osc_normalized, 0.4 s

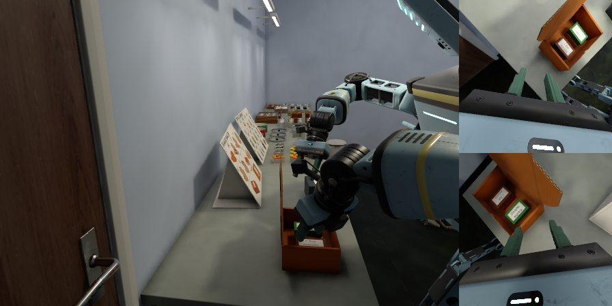R 454 -190 173, 33 50 -80, 80 -60 -5, 54. L 481 242 199, 22 -50 -84, -84 -54 9, 38. Base. Camera 558 873 552, 14 -95 -27, -99 -13 -4

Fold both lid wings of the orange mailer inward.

[0.162, -0.191, 0.125, 0.057, -0.060, 0.433, 0.11, 0.177, -0.173, 0.011, -0.107, -0.100, -0.425, 0.24, 0.000, 0.000, 0.000]
